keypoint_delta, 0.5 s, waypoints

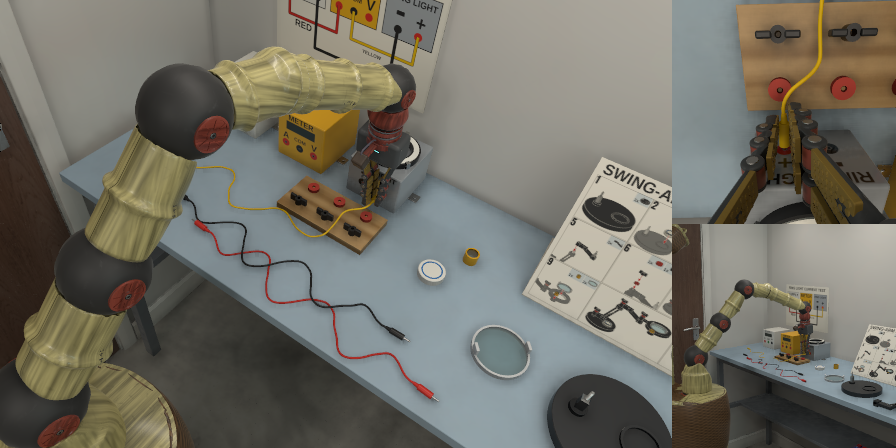R 151 783 799, 4 100 6, -83 0 55, 10. Base. Camera 843, 7 74 67, 100 -9 0

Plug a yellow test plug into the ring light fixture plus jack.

R506499508494499510511499499 B500500500
